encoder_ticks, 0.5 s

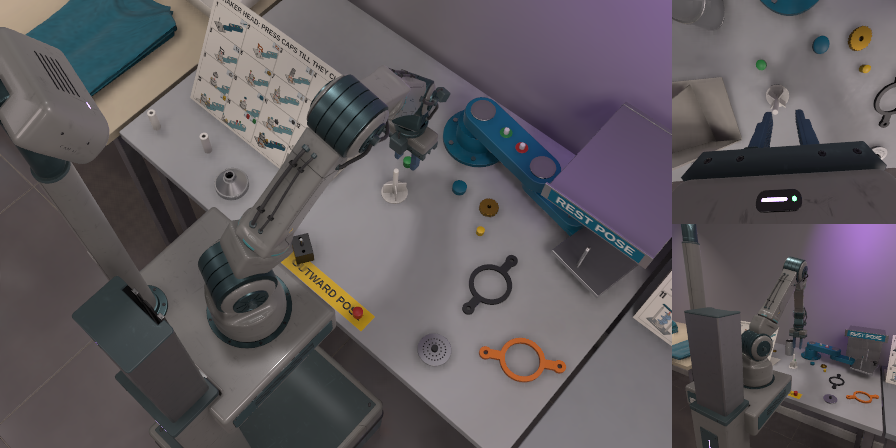R joints 21 31 26 113 -21 40 18, 522 -6 151, 0 -1 -100, 0 -100 1, 32. Torso joints 563. Base. Camera -204 -522 1555, 32 33 -89, 68 -73 -3
2291,2404,2343,3335,1809,2507,2247,32,563,0,0,2048

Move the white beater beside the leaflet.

2283,2423,2340,3334,1792,2492,2260,32,563,0,0,2048
